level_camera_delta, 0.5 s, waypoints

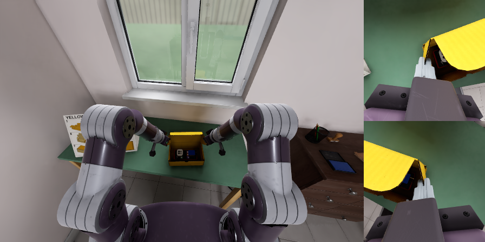R 154 612 464, -19 87 46, 86 -8 50, 2. L -101 614 460, 18 87 46, 87 8 -48, 2. Base. Camera 1519, 0 69 72, 100 0 0

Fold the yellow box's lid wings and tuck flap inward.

R474511482513566513498 L526511490514441487498 B500500500
